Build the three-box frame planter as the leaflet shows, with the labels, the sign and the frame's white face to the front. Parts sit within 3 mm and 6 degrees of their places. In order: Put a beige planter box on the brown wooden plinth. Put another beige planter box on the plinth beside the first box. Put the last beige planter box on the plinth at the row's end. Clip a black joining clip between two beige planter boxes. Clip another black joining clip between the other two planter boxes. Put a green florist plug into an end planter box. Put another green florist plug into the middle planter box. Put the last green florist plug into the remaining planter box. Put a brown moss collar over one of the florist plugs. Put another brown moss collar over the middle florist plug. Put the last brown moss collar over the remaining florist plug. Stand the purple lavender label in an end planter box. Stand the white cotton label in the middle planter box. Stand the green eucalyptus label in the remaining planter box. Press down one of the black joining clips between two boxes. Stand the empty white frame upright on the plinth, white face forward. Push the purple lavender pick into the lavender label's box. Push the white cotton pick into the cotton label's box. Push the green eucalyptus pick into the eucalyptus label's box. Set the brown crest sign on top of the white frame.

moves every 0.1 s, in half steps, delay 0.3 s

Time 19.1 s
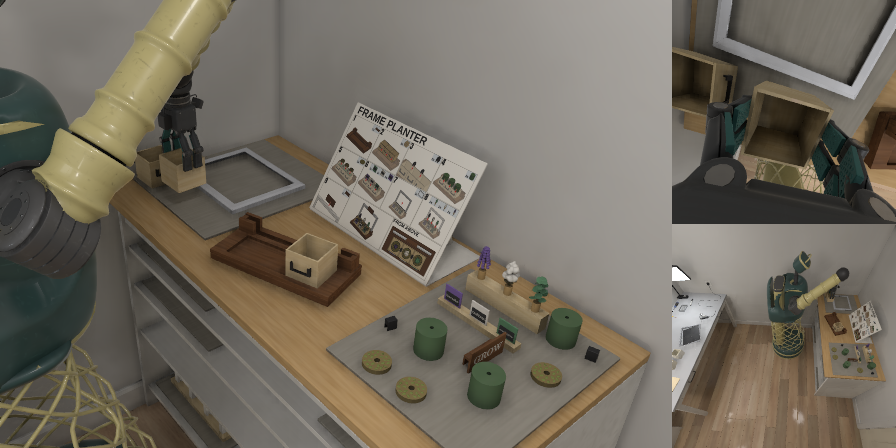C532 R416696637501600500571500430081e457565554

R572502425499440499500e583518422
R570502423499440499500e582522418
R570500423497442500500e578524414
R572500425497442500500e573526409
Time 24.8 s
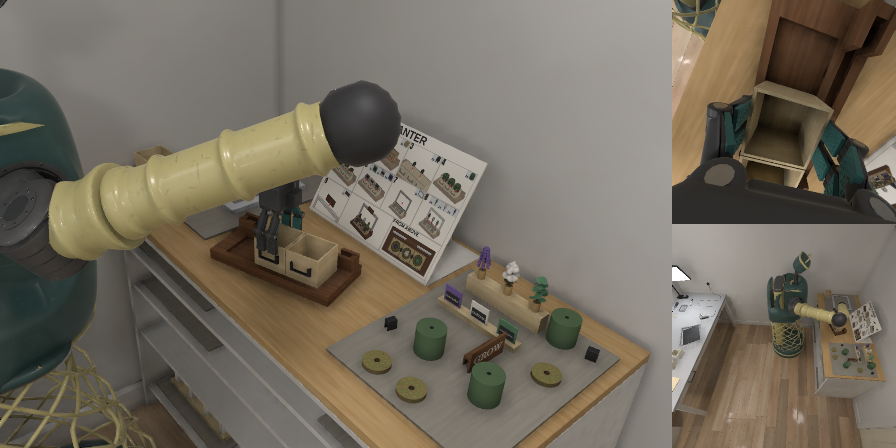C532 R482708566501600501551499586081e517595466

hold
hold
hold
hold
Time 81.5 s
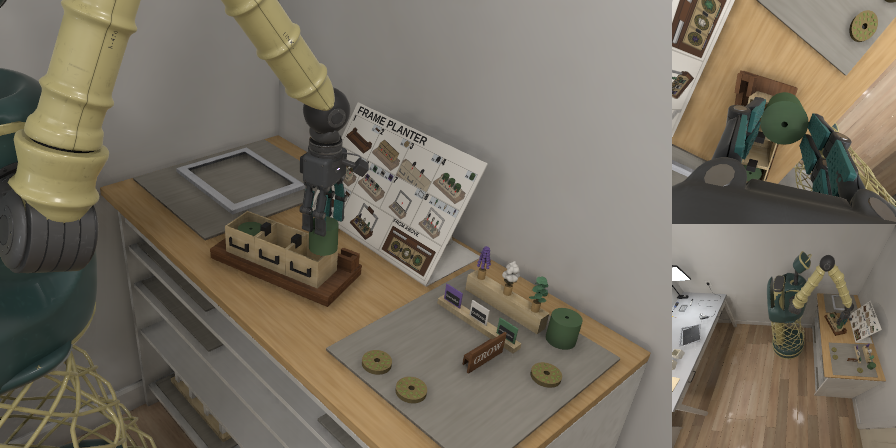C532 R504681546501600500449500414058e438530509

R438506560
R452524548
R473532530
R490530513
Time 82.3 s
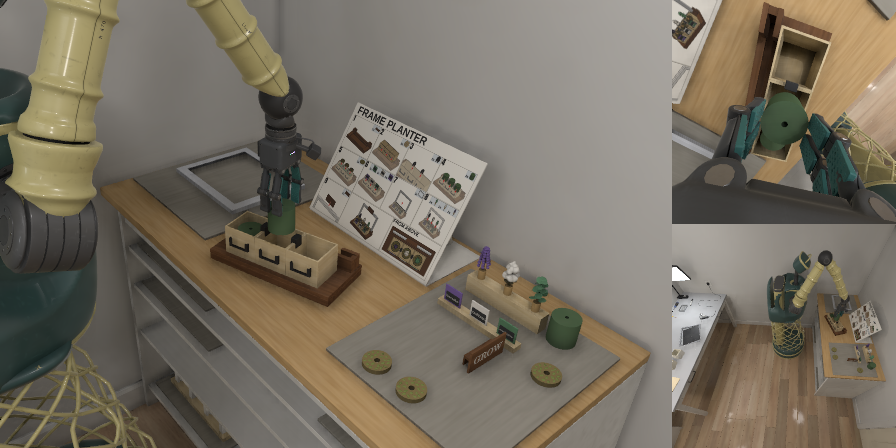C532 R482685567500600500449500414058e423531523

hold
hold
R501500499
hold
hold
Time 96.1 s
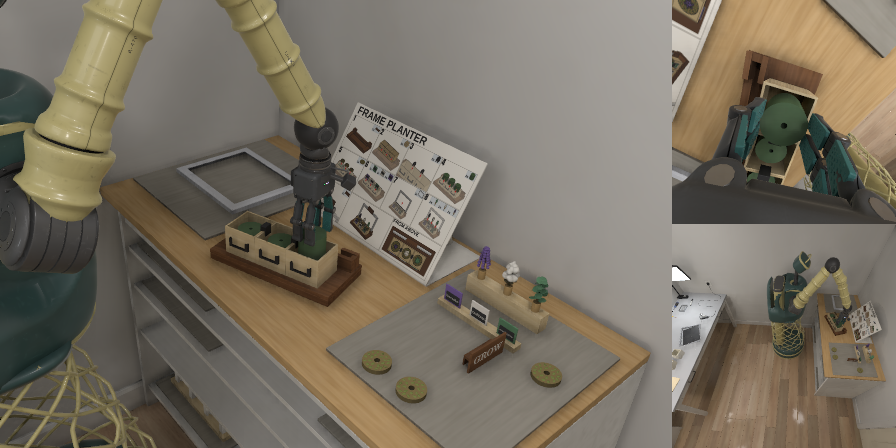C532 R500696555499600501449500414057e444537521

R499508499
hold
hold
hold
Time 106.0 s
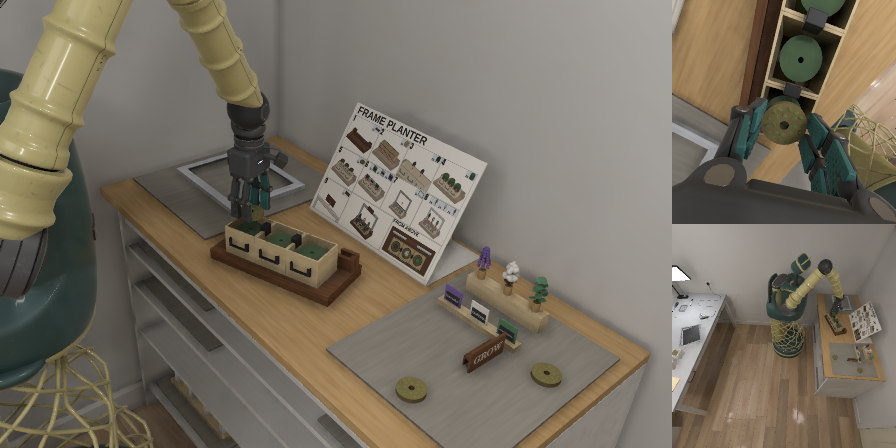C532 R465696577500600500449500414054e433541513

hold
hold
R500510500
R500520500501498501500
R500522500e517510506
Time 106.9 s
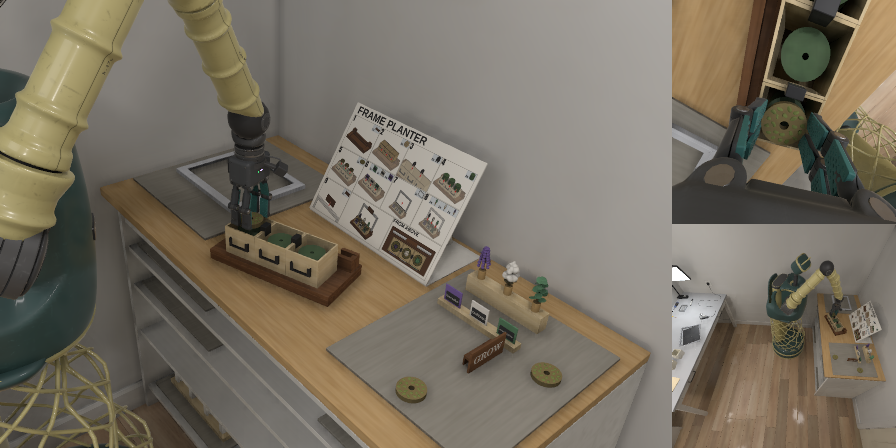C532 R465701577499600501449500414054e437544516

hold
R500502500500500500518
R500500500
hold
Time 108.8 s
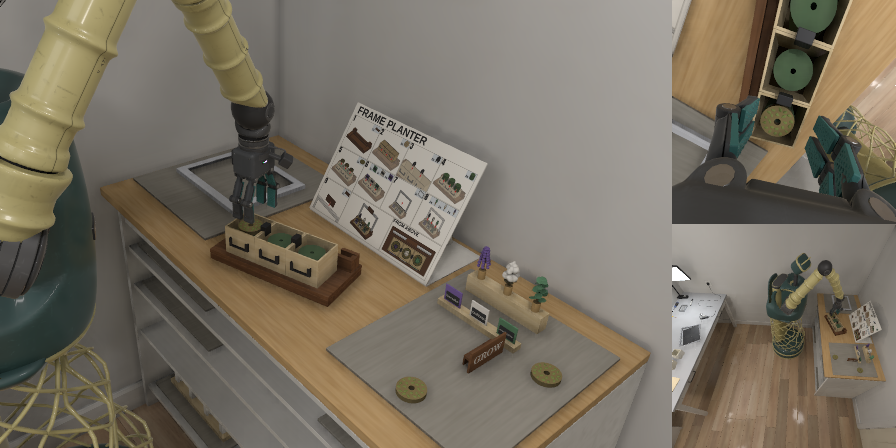C532 R469693572500600501449501414072e437540507

R568514418e547506442
R568514418e541508448
R568512421e537508449
R568512421e538510448
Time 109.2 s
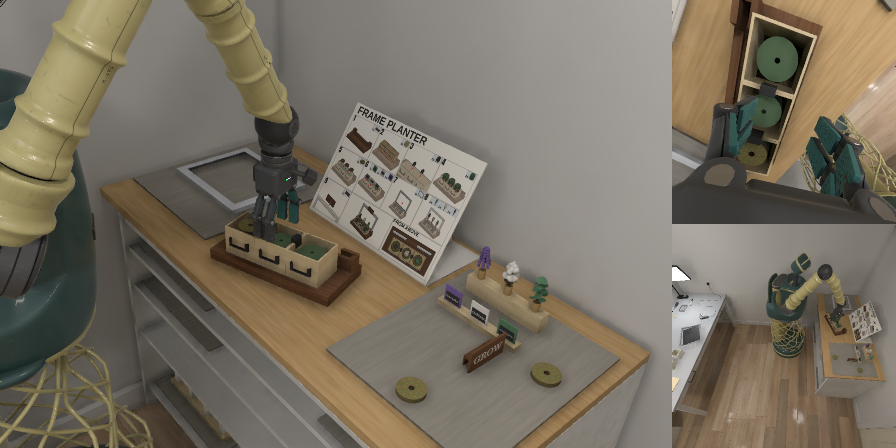C532 R483694555499600501450501413075e445540495

R569514419e538512448
R568514421e535514448
R568514421e532516448
R568512421499498499500e532516445
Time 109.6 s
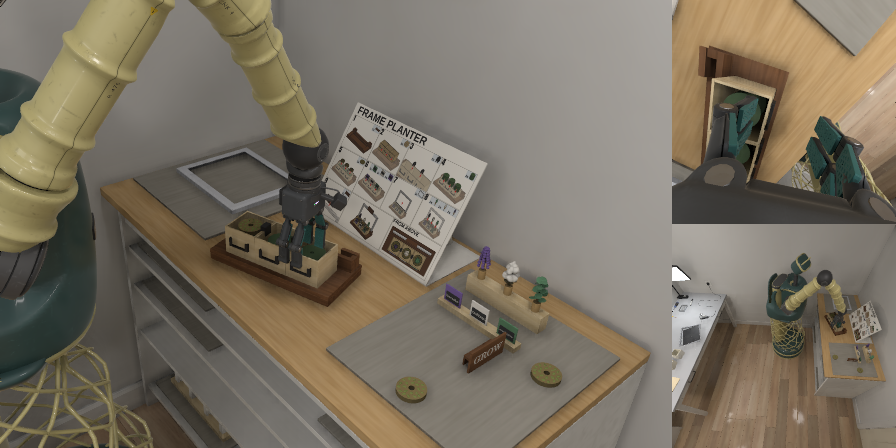C532 R498697537499600501450501413075e455542482

R568512421e532518445
R569514419e531520443
R568514421e528522443
R568512421e527524445
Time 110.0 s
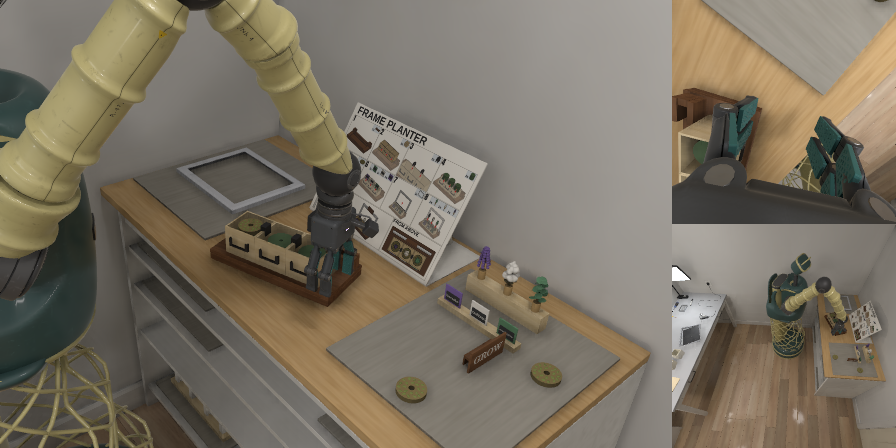C532 R512700519499600501451501413075e463546469

R568512421e527526445
R568514421499498499500e527528445
R569514422e525530446
R568514423e524530448
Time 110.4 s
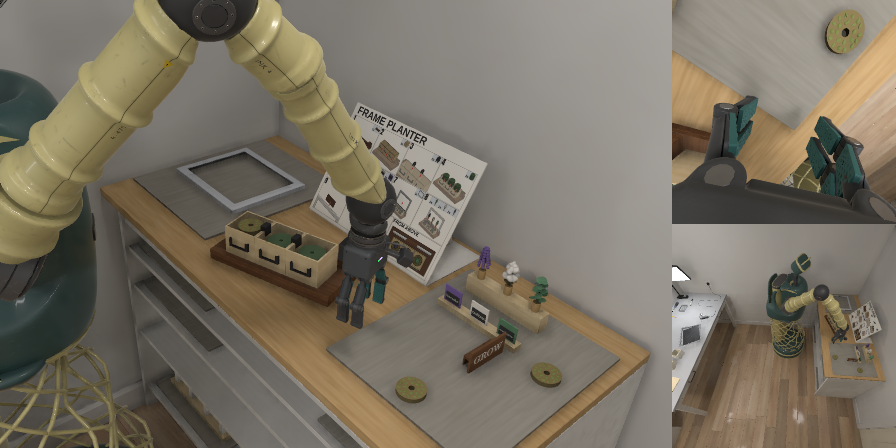C532 R527704501499600501451500413075e470551454

R563518425e525532452
R554528438e527534465
R539540455e528536480
R521540476e524530496
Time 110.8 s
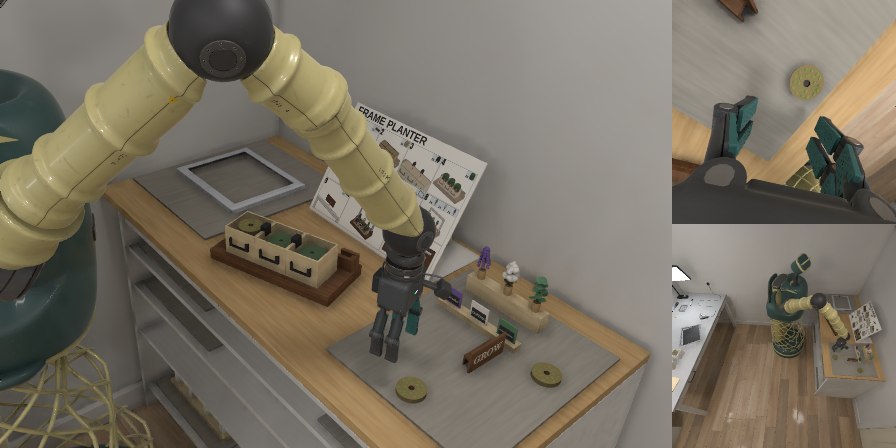C532 R542707483499600501451500413075e475558441

R507532493e517520506
R503516500e510508507
R499504501e503502506
Re500498503
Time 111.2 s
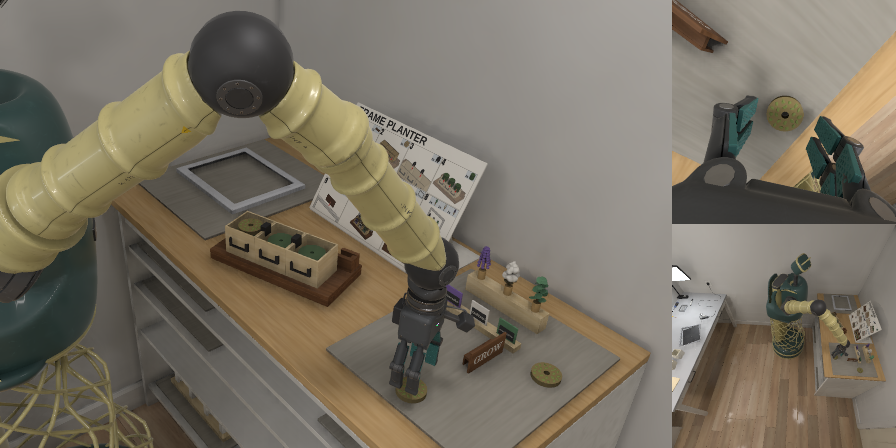C532 R549715474499600501451500413075e481566435

hold
R500500500
R499514501499498499500
R499524501
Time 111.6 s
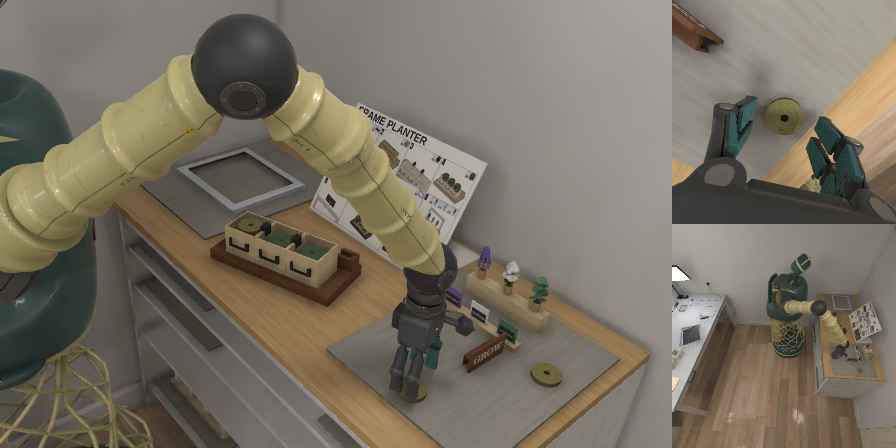C532 R549717474499600501451500413075e483567436

R499528501
R500524500
R499514499
hold
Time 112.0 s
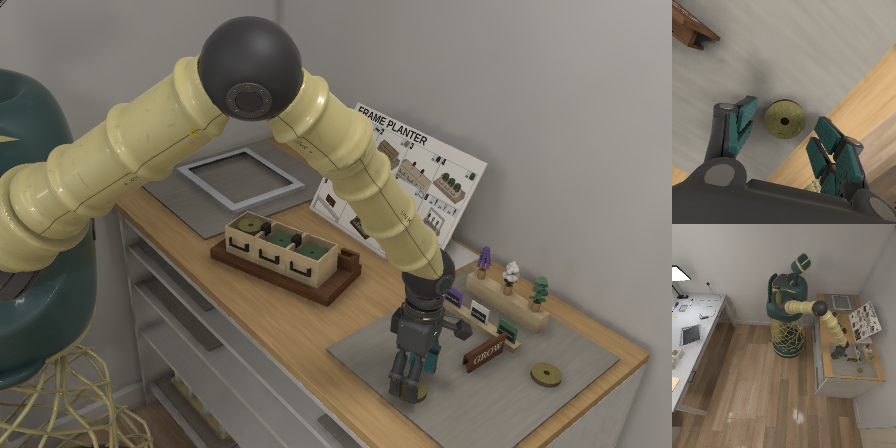C532 R549720474500600500452500412075e484568437

hold
R499498501500500500469
hold
R500500500
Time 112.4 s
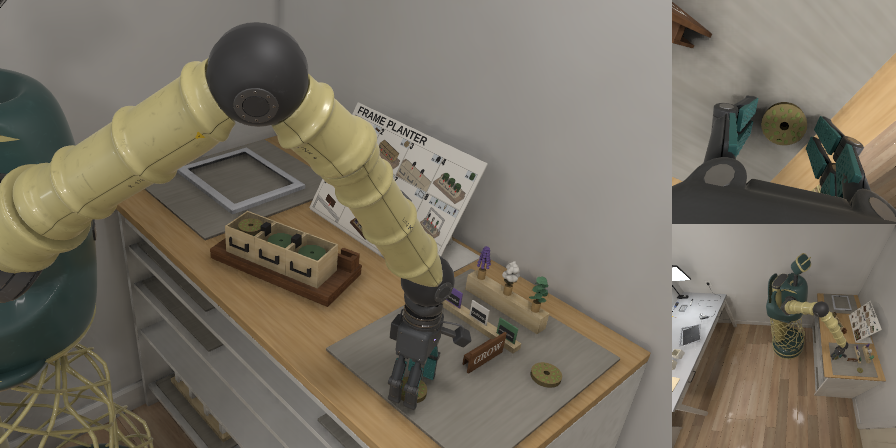C532 R549723474500600500452500412075e486570438

hold
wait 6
R499480501
R496460504e479478490
R483450520e473468499
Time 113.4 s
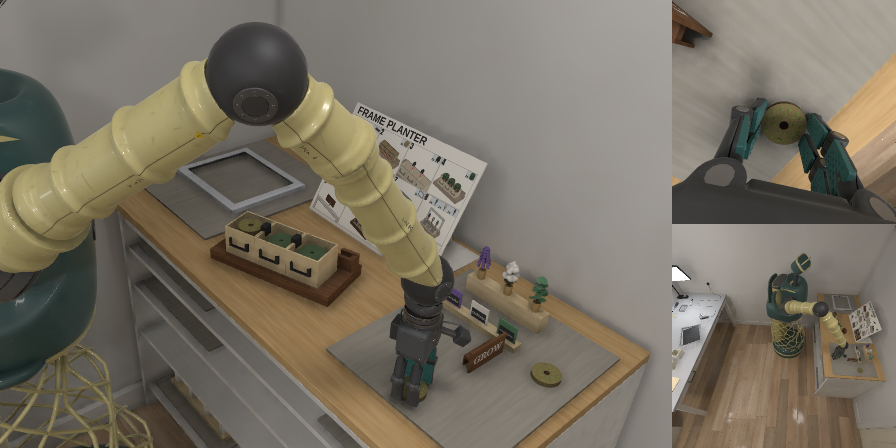C532 R549723474500600500452500412053e486570438

R470450538e470462516
R456458561e470460535
R445468575500502500500e472464548
R441476579e475466557
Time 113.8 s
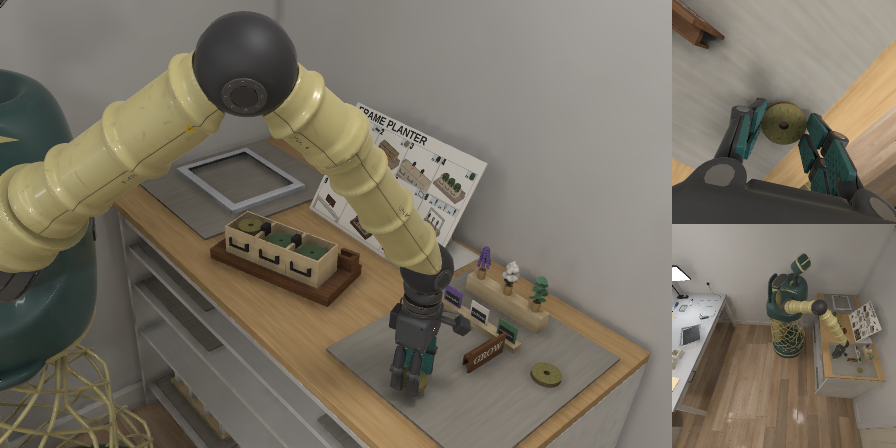C532 R548716475500600500452501412053e482565437

R441478579e476470555
R439478581e475472554
R439478581e472474554
R438478582499502501500e472476554
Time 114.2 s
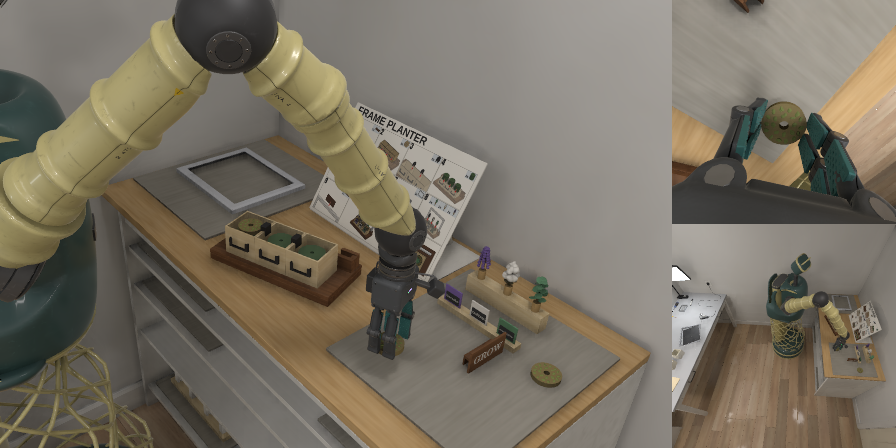C532 R537709491501600500451500413053e475557448

R438478582e472478554
R441478582501500501500
R441478579
R441478579501502501500
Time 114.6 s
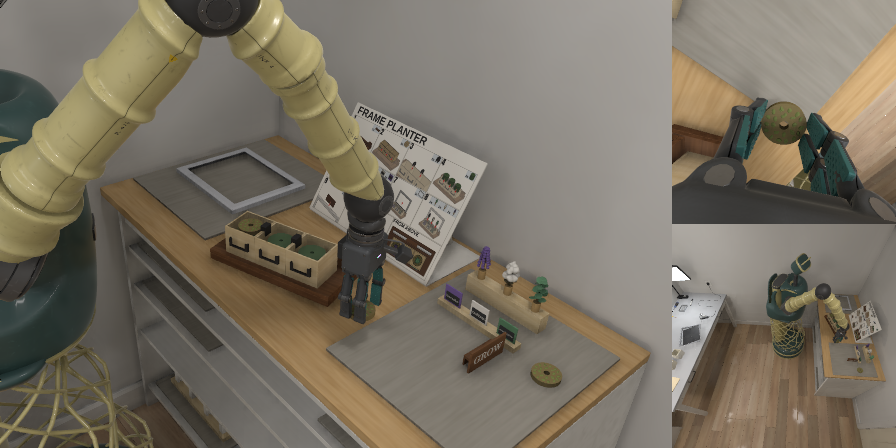C532 R524704509501600499451500413053e469550461

R441478582
R439478584e466486548
R439480581e469488543
R441480579e466488545
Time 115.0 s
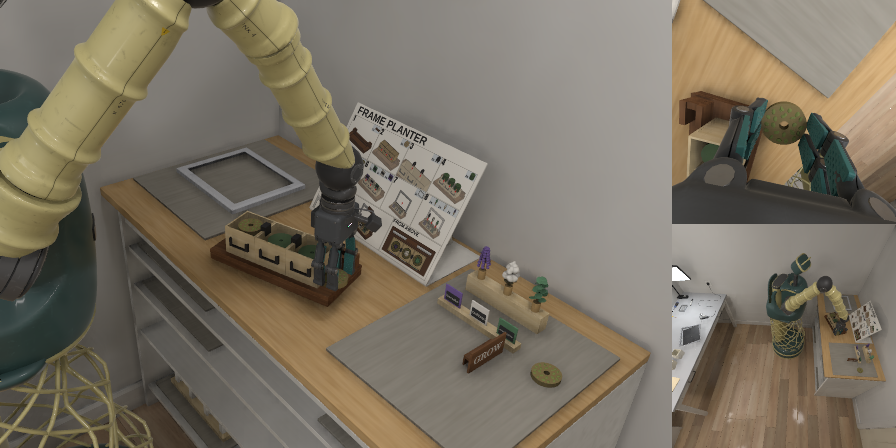C532 R511699527500600500450500413053e461545474

R441478579e466490545
R438478582501502501500e466490545
R442484578e468494547
R451502567e478504548
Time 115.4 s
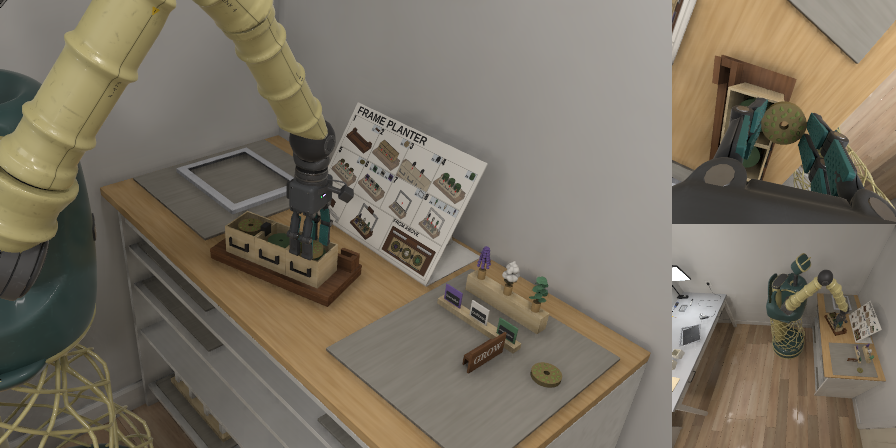C532 R498694545500600500450500413053e453542486

R462520552e490514547
R480530531e503516537
R492530514e510514524
R497518503e509510508
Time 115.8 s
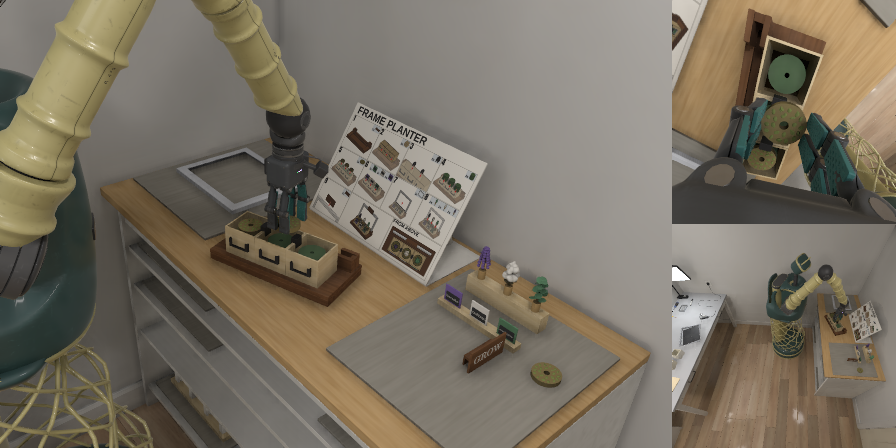C532 R485692562500600500449500414053e446541498

Re501504501
hold
hold
R500510500
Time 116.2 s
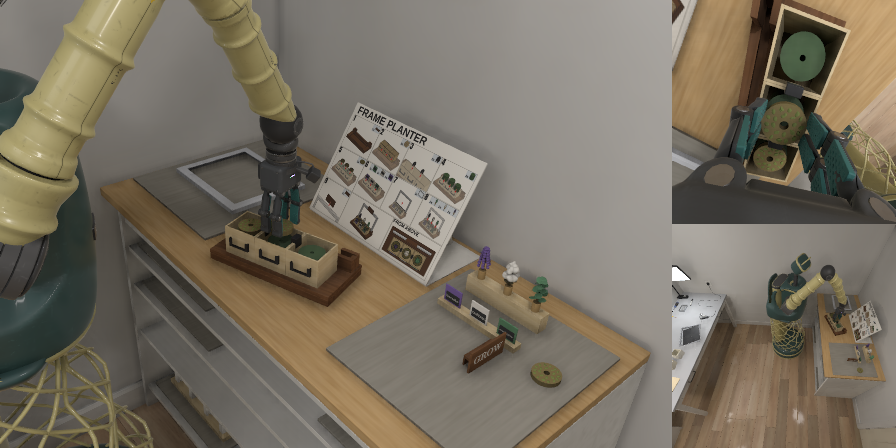C532 R483697566500600500449500414053e447544504

R501520499
R501522499
R500518500
R500510500
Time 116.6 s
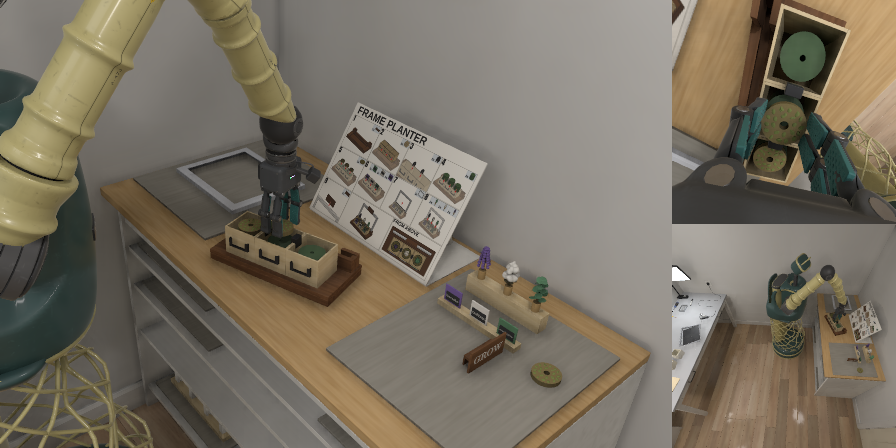C532 R482698566500600500449500414053e447544504

hold
hold
hold
R500500500500500500519
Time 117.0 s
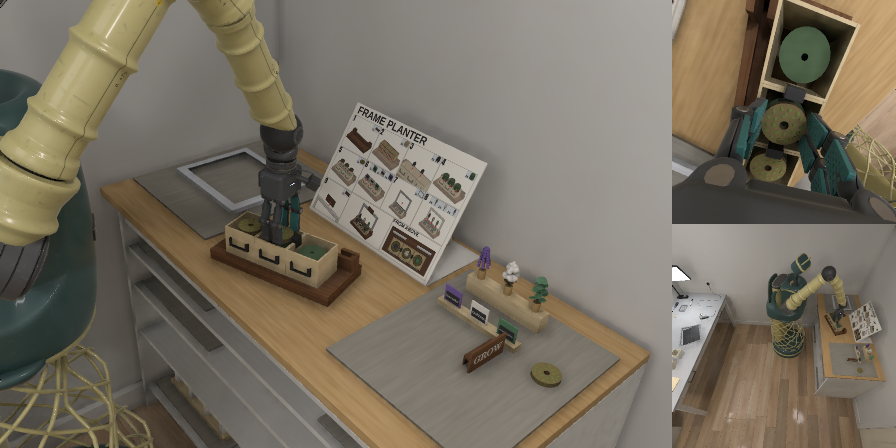C532 R483702566500600500449500414053e448546506

hold
hold
hold
hold
hold
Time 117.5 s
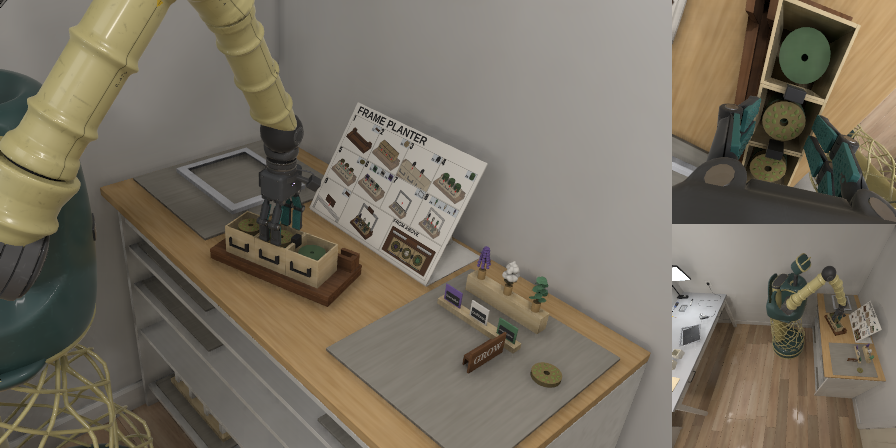C532 R483702566500600500449500414073e448546506

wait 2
R500490500
R500474500
R503464497e490482476
R510460493e494484469
R524466487e503488466
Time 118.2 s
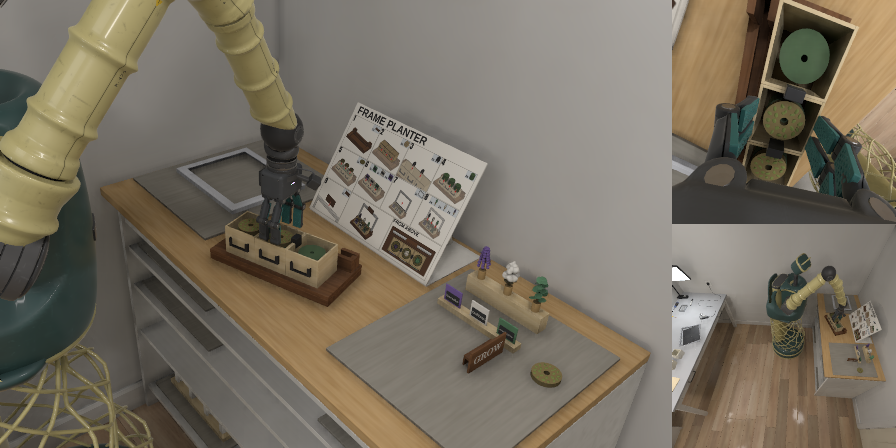C532 R483700566500600500449500414073e448546506

R540478477e515496467
R558490467500500500506e530504465
R578502456e544512462
R586508450e551518460
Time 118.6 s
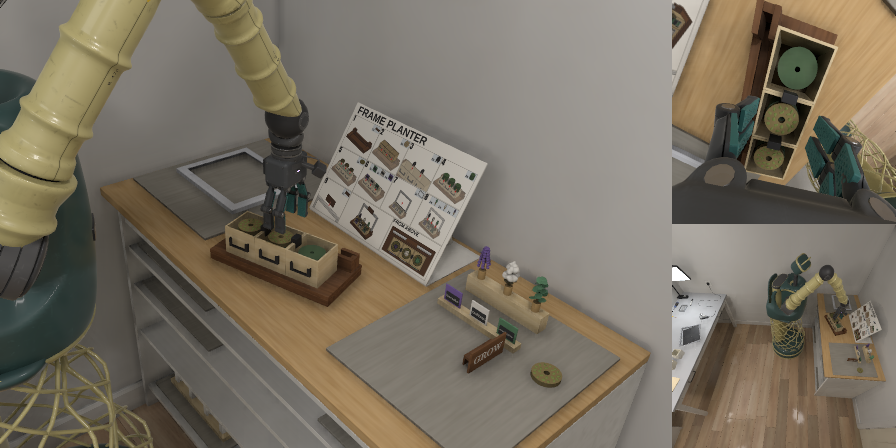C532 R487693564500600500449500414073e447542500

R589512447499500499496e551522460
R589512447e547524462
R588510449
R590510449
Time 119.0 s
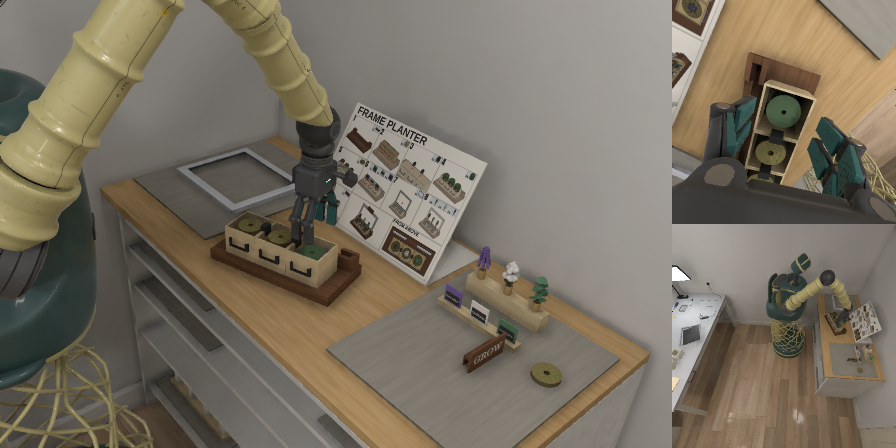C532 R504693554499600500449500414078e456545491

R590512449500498500500
R589512447
R589512447e542530460
R589510450500500497500e542534460
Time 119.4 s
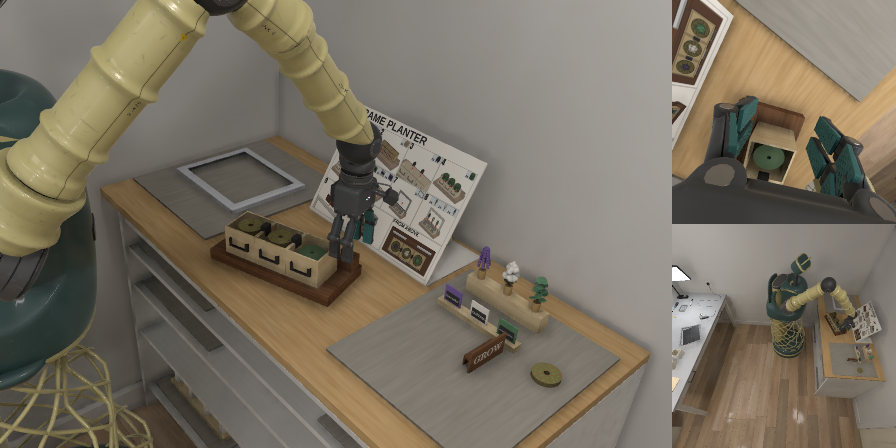C532 R523696542499600500449500414075e466551482

R589510450
R589510447
R588512449
R589512450
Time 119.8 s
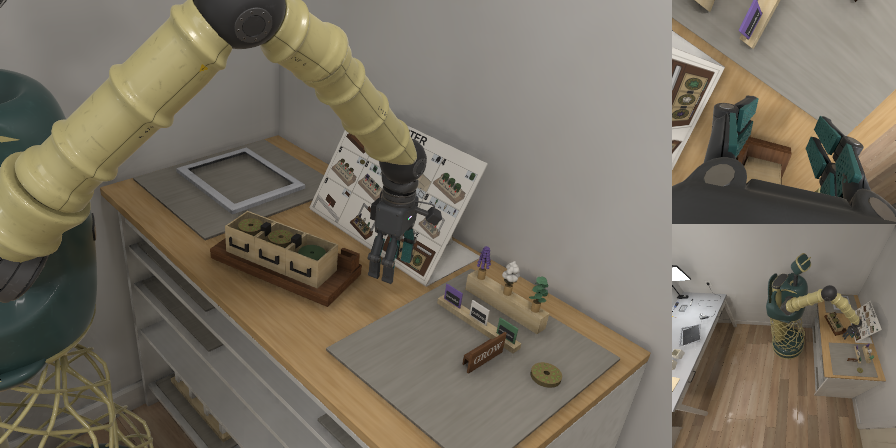C532 R543698530499600500450500413075e477558472

R590512449499498499500e539546466
R589512447
R589512447
R589510450
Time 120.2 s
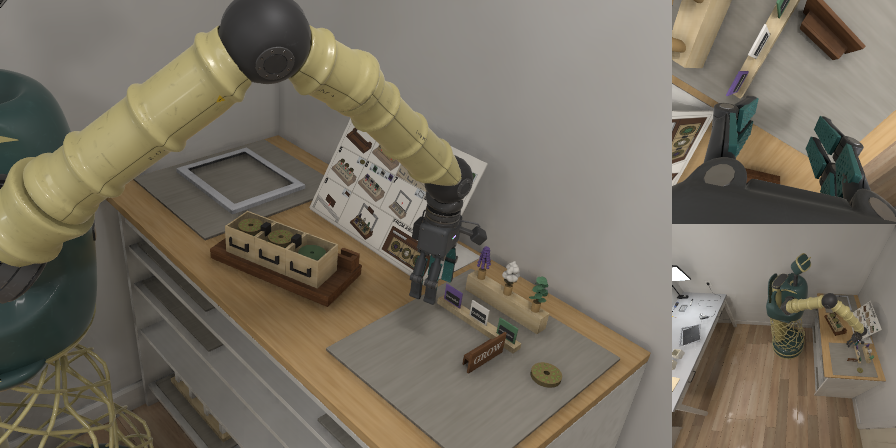C532 R563701518499600500450500413075e485567465

R589510450
R589512450
R589512450501498499500e535564479
R589512450e535568482
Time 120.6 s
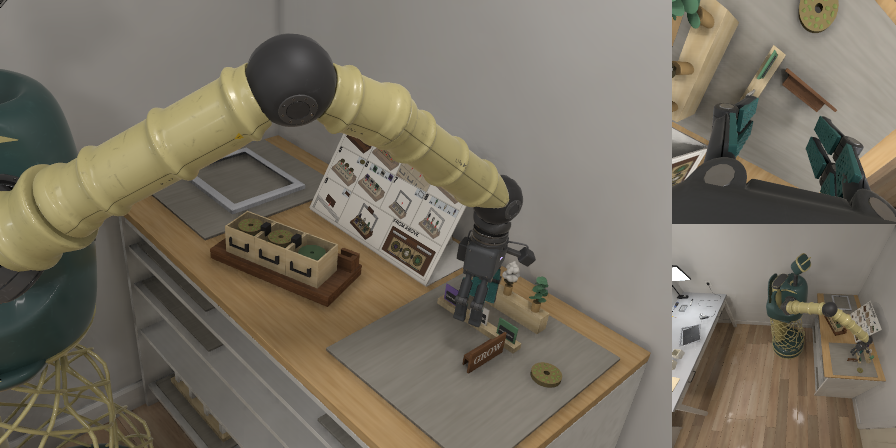C532 R583703506499600500451499413075e494578458

R588514449e534572491
R576522457e531572500
R559534469e528568503
R538540482
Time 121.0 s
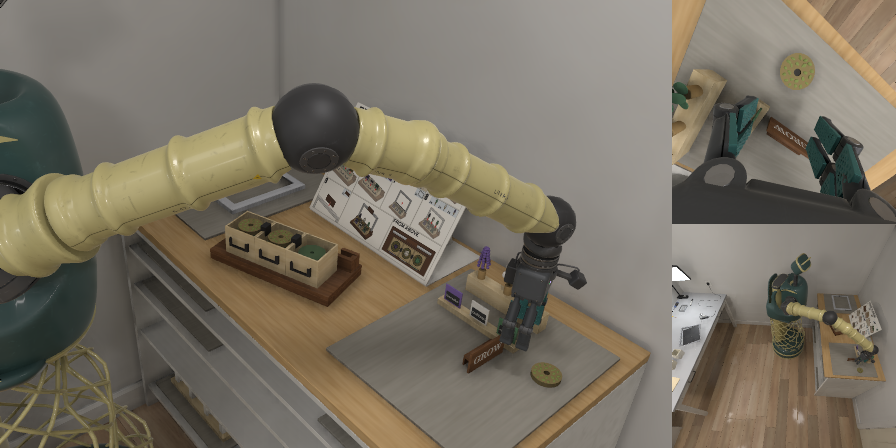C532 R602706493499600500452500413075e502593454

R518538493
R506524500
R500508503
hold
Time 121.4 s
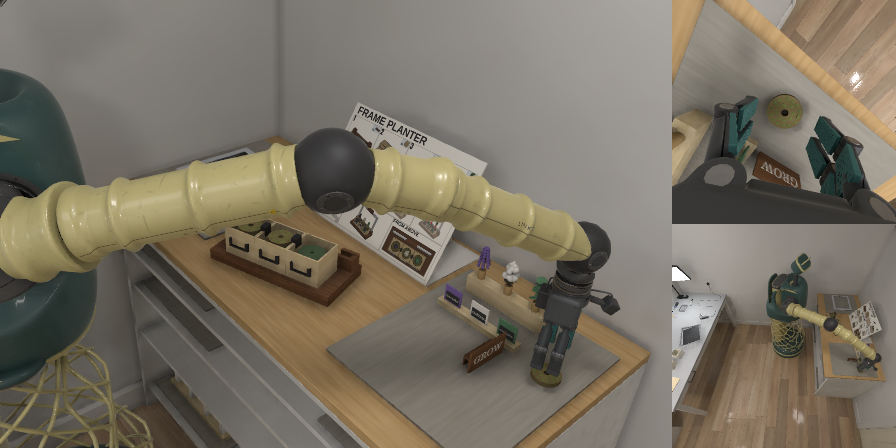C532 R614714486499600500451500413075e508608455

hold
hold
hold
hold
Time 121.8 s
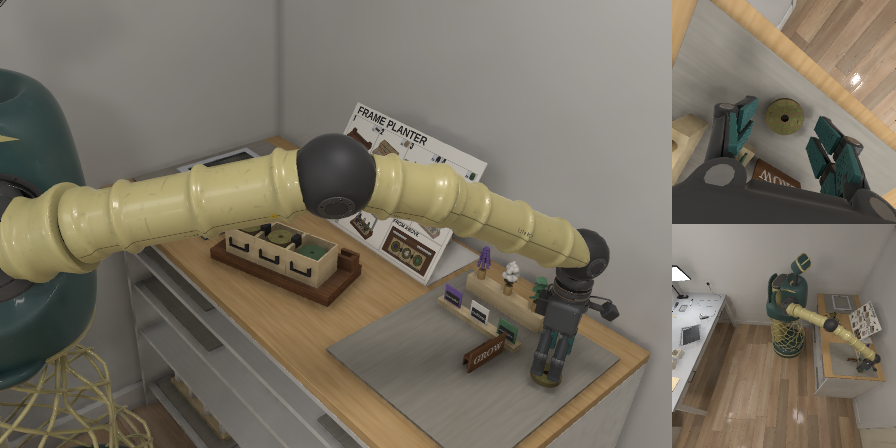C532 R614716486500600500451500413075e509610455

hold
R499498501
hold
R499498501
hold
R499500501
R497512500
R496526499
R499530499
R500526500
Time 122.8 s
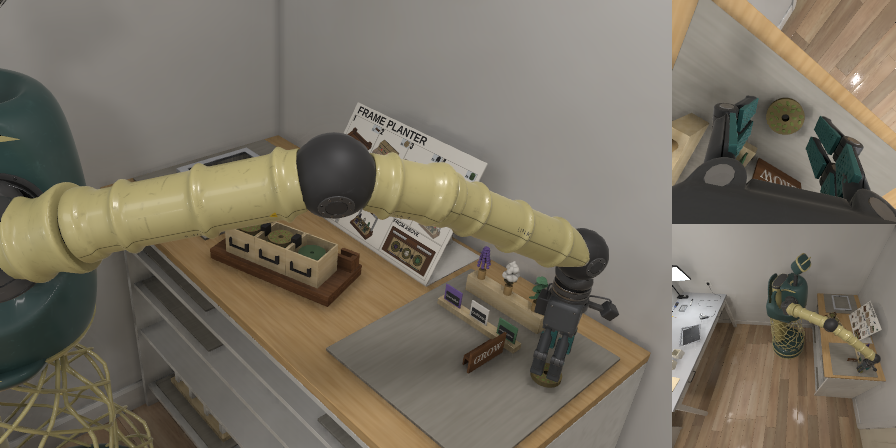C532 R614716486500600500451500413075e509610455

R499516501
hold
hold
R499498499500500500470
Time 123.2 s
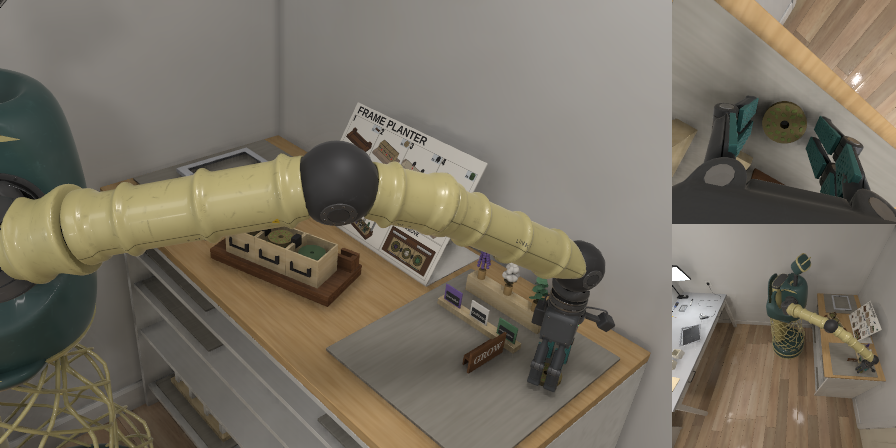C532 R614723486500600500451500413075e510613455

R500498500
hold
R499498501
hold
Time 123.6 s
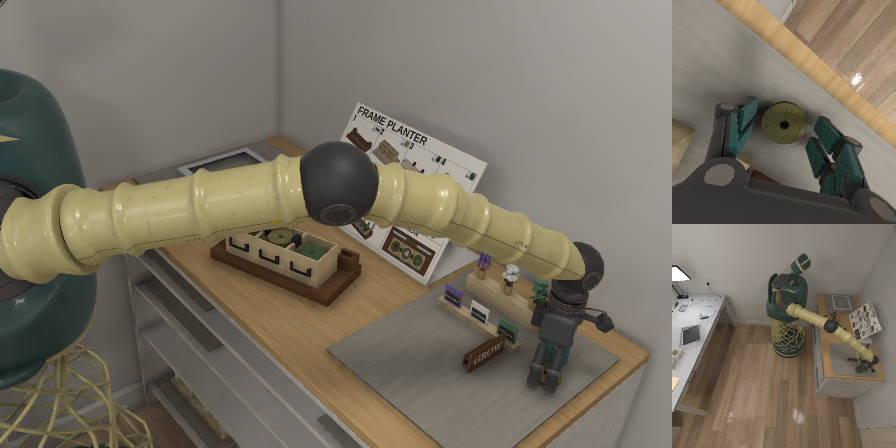C532 R614723486500600500451500413067e510614455

hold
R500478500
R497456503
R479440513
R459436524
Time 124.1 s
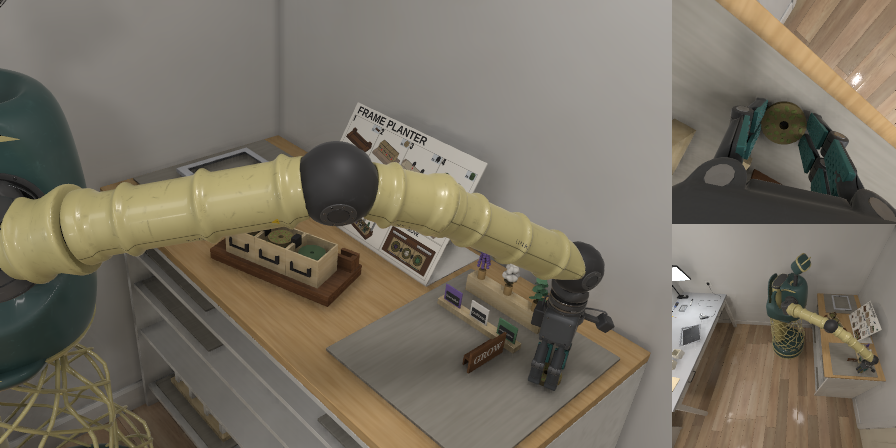C532 R614723486500600500451500413053e510613455

R435446537e469422492
R415466548e465422496
R410478554e463424506
R408480555e463430511
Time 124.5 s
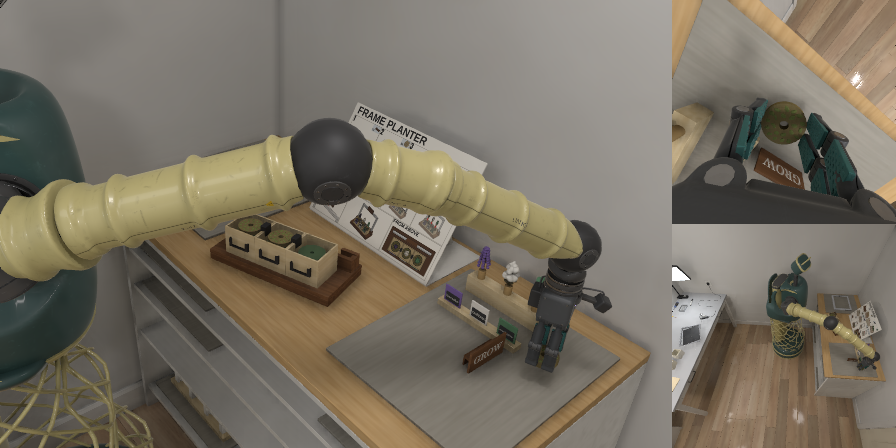C532 R610711489500600501451501413053e506602455

R405482555e463436514
R405482555499502501500e462440518
R407482554
R405482555
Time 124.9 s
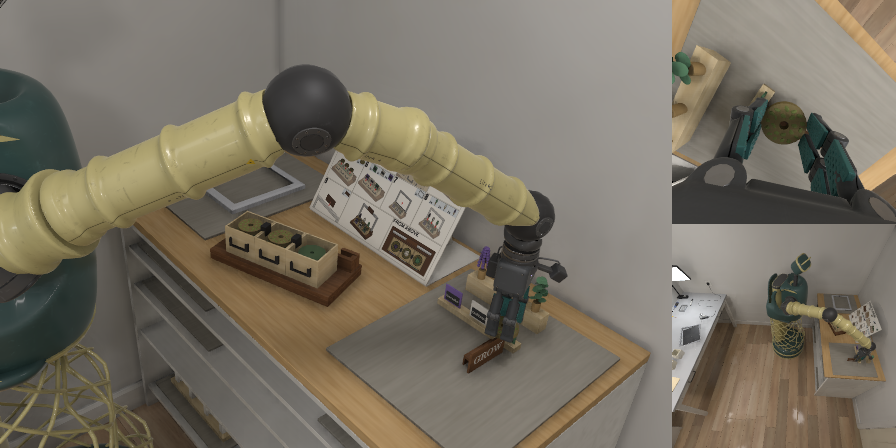C532 R591705500501600501451501413053e498585456

R407482557
R408482555
R407484554e463456526
R408484555501502501500
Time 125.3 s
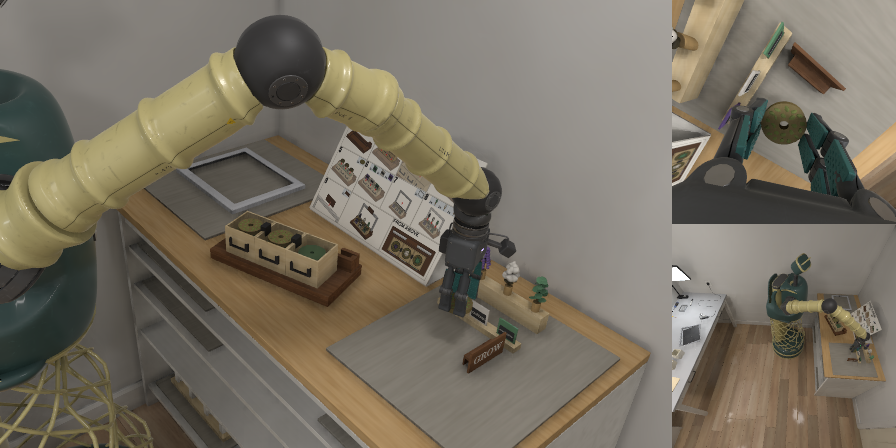C532 R570702513501600500451500413053e489572461

R408482555
R407482554
R408482555
R408482555e456468535
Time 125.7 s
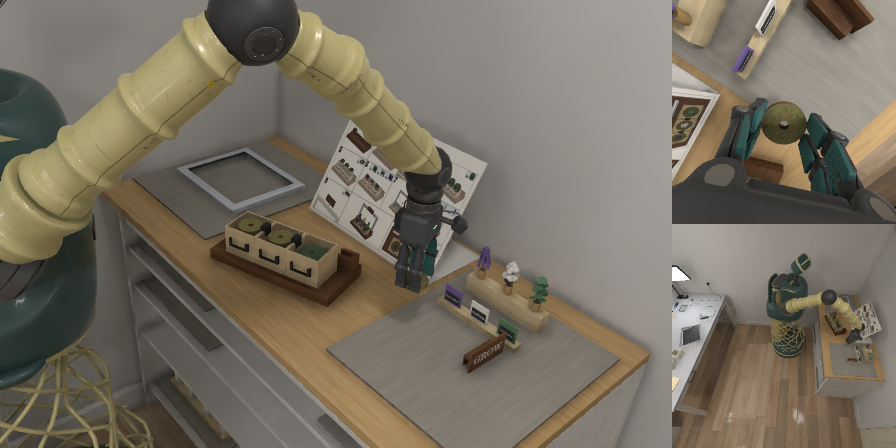C532 R550698525501600500450501413053e480561468

R408482555500502503500e456470533
R407484554e455470534
R408484555e452472537
R410486554e453474538
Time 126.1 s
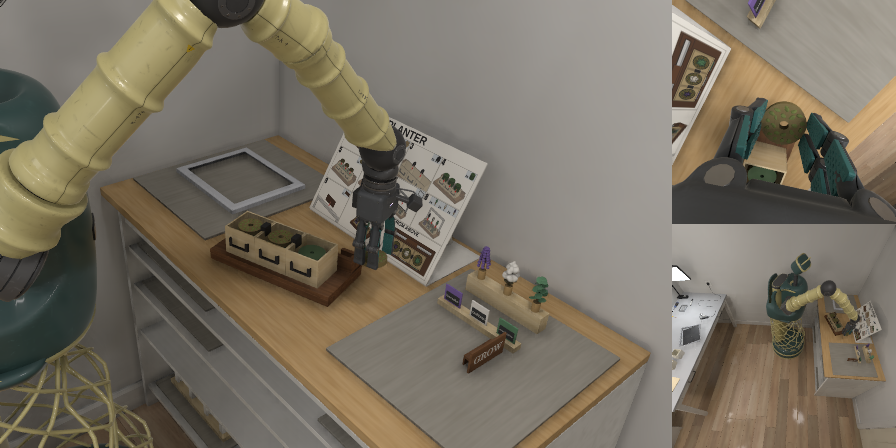C532 R529694538501600500450501413053e469552477

R421502548e465486538
R438522537e482498538
R465532521e499508530
R486530509e509512520
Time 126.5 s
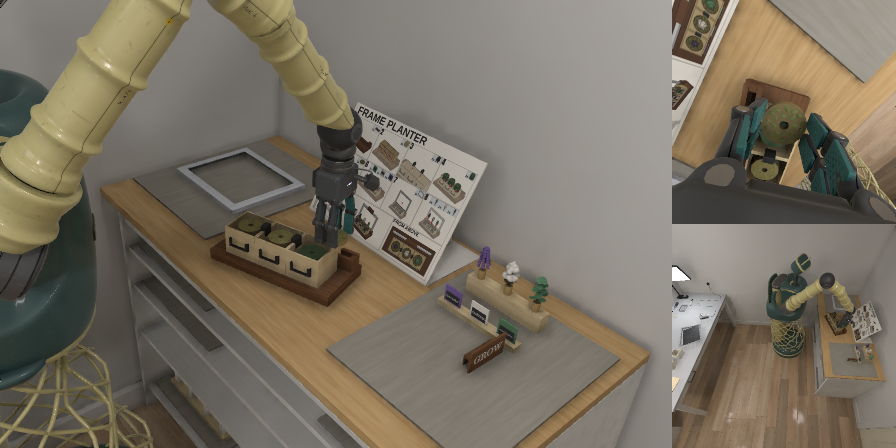C532 R509691550500600500449500414053e458545486

R497518503e509510508
R499506501e503504503
hold
hold
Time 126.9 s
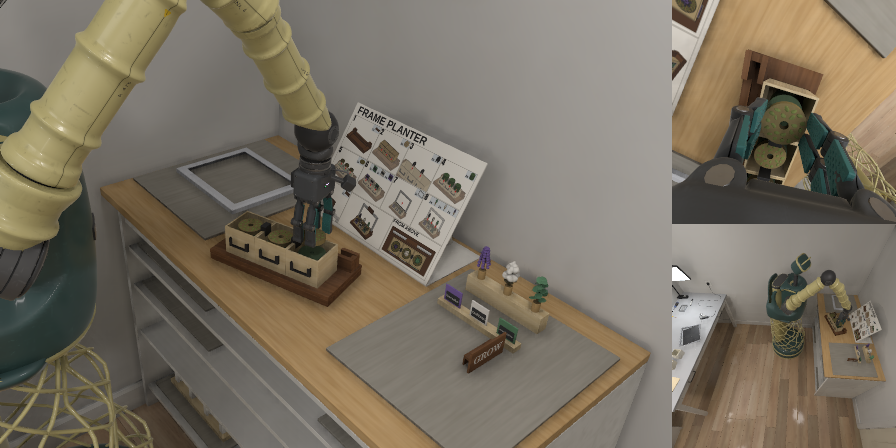C532 R500696556499600500449500414053e456546493

hold
hold
R501500499
hold
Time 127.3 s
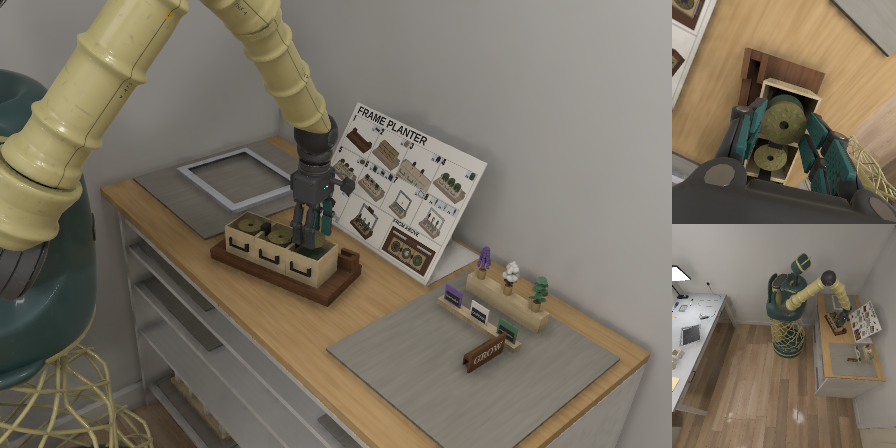C532 R500697556499600500449500414053e457547494

hold
R500500500
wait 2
R500510500
R500520500
R500522500
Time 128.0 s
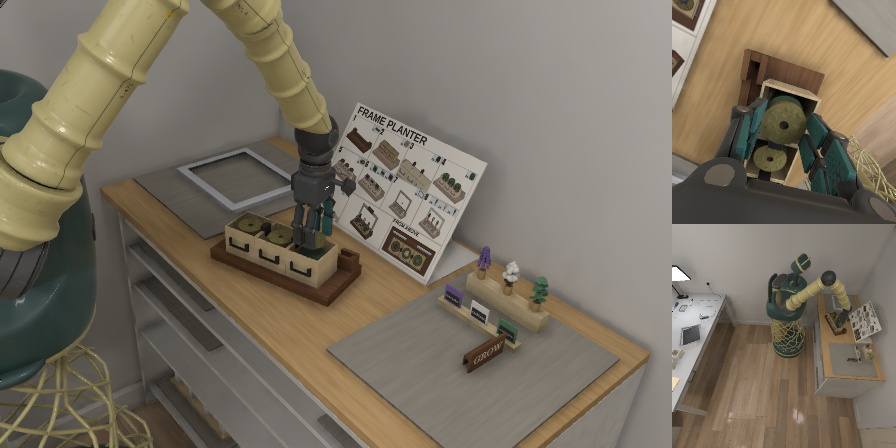C532 R501697556499600500449500414053e457547494

R500518500501502499500
R500510500
hold
R500500500
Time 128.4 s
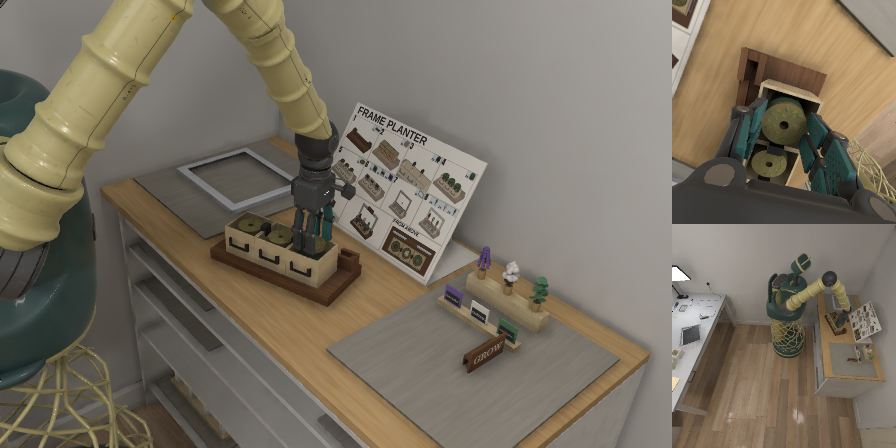C532 R501701556499600500449500414053e458548495

hold
R500500500500500500519
hold
hold
hold
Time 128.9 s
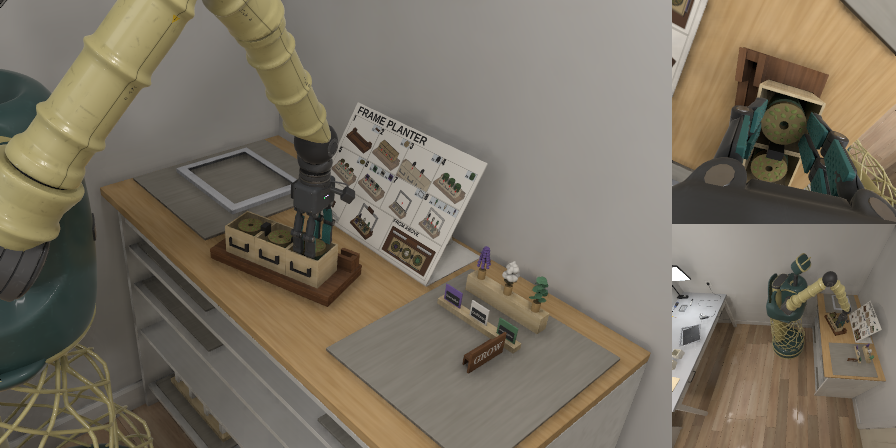C532 R501702556500600501449501414053e458549496

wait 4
R499496501
R499482501
R501466499e490486479
R510458496e493484473
